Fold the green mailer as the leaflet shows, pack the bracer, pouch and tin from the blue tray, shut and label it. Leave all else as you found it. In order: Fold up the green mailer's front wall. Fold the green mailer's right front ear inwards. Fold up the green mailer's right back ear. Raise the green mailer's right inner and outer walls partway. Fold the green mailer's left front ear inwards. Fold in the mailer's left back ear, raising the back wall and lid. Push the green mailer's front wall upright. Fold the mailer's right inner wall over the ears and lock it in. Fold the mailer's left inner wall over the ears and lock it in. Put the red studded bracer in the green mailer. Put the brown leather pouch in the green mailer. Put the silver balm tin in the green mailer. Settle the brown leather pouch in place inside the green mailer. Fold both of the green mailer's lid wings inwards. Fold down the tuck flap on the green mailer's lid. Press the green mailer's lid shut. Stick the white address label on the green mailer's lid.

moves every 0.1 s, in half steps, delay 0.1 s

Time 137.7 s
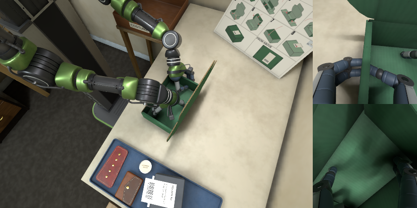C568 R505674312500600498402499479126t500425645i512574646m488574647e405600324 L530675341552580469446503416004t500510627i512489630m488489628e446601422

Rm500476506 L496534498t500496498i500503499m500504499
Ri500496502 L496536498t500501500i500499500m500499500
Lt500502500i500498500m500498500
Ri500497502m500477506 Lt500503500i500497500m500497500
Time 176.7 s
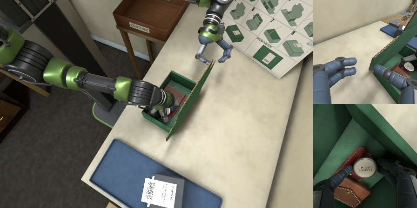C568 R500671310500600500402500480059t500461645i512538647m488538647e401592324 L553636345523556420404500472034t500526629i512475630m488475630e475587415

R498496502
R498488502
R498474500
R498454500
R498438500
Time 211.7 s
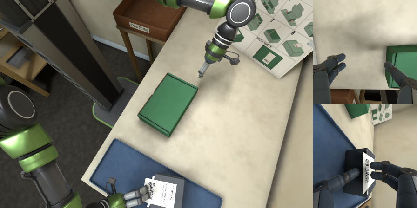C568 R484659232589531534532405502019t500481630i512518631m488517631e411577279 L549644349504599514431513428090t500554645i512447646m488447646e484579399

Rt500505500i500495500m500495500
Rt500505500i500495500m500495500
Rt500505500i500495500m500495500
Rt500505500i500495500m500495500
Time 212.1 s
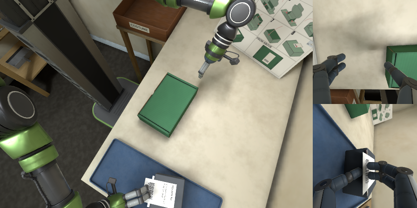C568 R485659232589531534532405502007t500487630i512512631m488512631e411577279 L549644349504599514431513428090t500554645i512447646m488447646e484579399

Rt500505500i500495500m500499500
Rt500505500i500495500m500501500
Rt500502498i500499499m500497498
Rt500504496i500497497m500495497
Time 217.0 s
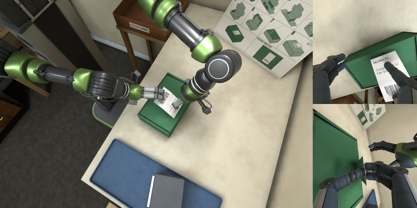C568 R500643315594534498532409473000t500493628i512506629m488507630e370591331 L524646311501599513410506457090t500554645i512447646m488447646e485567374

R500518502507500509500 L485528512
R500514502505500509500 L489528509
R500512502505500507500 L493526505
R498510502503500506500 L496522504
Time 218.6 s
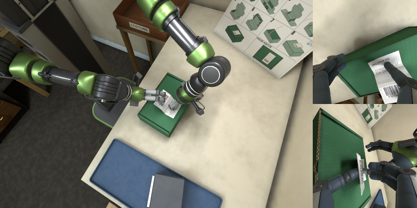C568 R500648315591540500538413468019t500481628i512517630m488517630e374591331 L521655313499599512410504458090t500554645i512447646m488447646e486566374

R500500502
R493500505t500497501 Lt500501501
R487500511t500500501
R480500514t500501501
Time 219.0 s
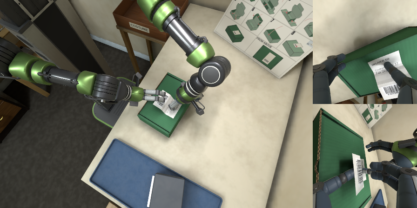C568 R499648315591541500538413468027t500475629i512518630m488519631e374591331 L521655313499599512410504458090t500554645i512447646m488447646e486566374

R476500517t500502501
R474500519t500503500
R470498521t500504499
R467498523t500504499
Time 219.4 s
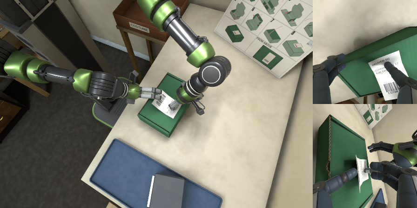C568 R495648318591541500538413468025t500477630i512518630m488519631e370590331 L521655313499599512410504458090t500555646i512447646m488447646e486566374

R464498520t500497500i500506501m500505500
R449494510t500488501i500514501m500514501
R436490495t500482508i500518507m500518507 Lt500499500
R439480469i500514507m500514507 L493508505
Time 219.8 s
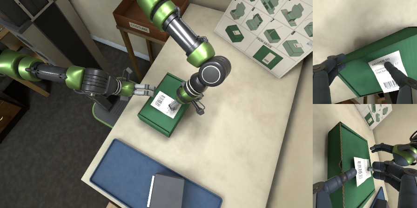C568 R488647321591541499538413468037t500472630i512526631m488526631e363589332 L521655313499599512410504457090t500555646i512447646m488447646e486566374

R450474444i500509506m500508506 L489506509
R461468429t500498502 L474504517499498488500
R466466426 L459504530496500483500
R466464426 L445502540492500479500
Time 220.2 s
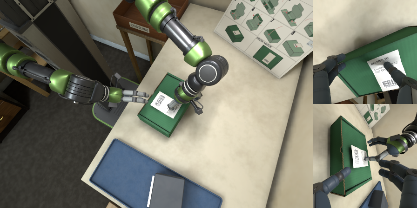C568 R480643312591541500538414468060t500461637i512538638m488538639e358586339 L520655313501599511410506457089t500553645i512447646m488447646e483570376

R465466432 L441502544490500477500
R475476451 L441502544490500477500
L441502542488500477500t500502500
R497496492 L441502540488500479500
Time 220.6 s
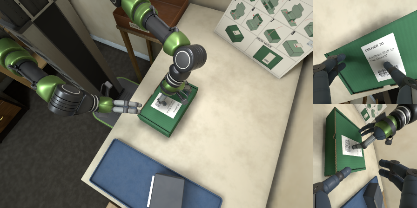C568 R475638301591540500538413468060t500461638i512538639m488538639e362586347 L511654320513599504411513456089t500553646i512447646m488447646e468583391

L445498538490500479500
L461478530
L479456522
L509438531498502496500
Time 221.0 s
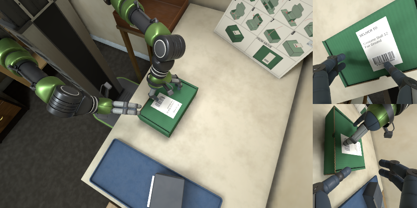C568 R475638300591540500538413468060t500461638i512538639m488538639e363586348 L503652325523597498413520454090t500554646i512447646m488447646e457590404

L529436549
L541440567
L546442573
L546440575
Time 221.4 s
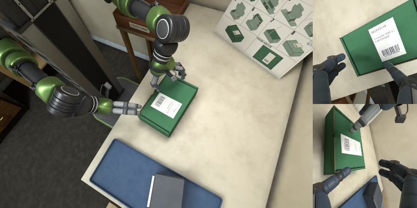C568 R475638300591541500538413468060t500461638i512538639m488538639e363586347 L508642333524597497413520455090t500555646i512447646m488447646e455591408

L544444571
L531460550
L515480526
hold
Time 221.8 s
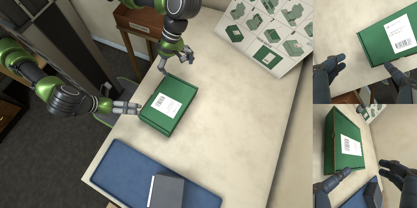C568 R475638301591541500538413468060t500461638i512538639m488538639e363586348 L515633344524597497413520455090t500555646i512447646m488447646e455591412

hold
hold
hold
hold
hold
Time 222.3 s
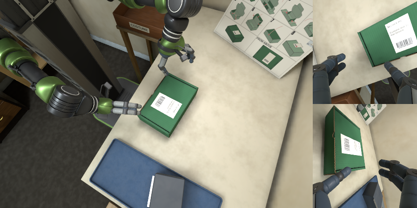C568 R475638300591541500538413468060t500461638i512538639m488538639e363586347 L515633344524597498413520455090t500555646i512447646m488447646e456591412

L500500500
hold
hold
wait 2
R495480473t500491508i500504507m500505507 L509494509
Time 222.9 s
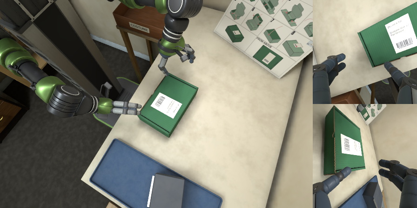C568 R475638300591541500538413468060t500461638i512538639m488538639e363586347 L515633344524597498413520455090t500555646i512447646m488447646e456591411

R492464445t500490508i500505507m500506507 L522486517
R488450422i500507506m500508506 L534480522
R489448416i500506503m500505503 L536480522
R489446414 L536480522
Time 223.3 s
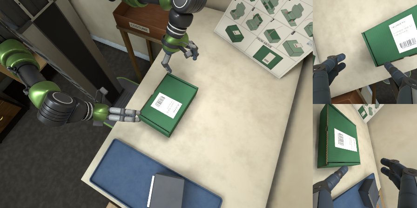C568 R473632291591540500538413468077t500451645i512545646m488546646e368588348 L519631346524597498413520455090t500555646i512447646m488447646e457591411

R489448418 L534482522
R490462443 L523486515
L511492509
hold
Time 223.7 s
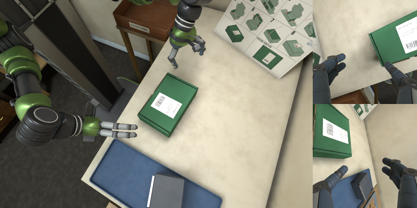C568 R472625279591541500538413468080t500451646i512549647m488548647e377590344 L525628349524597498413520455090t500555646i512447646m488447646e460590410

hold
hold
hold
hold
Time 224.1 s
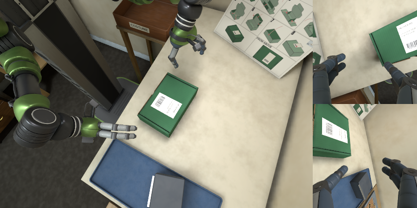C568 R472624278591540500538413468080t500451646i512549647m488548647e378590343 L525628349524597498413520455090t500555646i512447646m488447646e460590410

hold
hold
hold
hold
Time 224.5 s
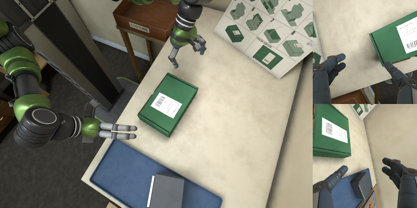C568 R472624278591541500538413468080t500451646i512549647m488548647e378590343 L525628349524597498413520455090t500555646i512447646m488447646e460590410

R498498502
hold
hold
hold
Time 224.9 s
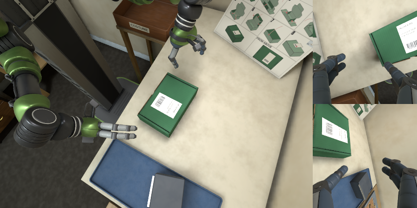C568 R472624278591541500538413468080t500451646i512549647m488548647e378590343 L525628349524597498413520455090t500555646i512447646m488447646e460590410

done
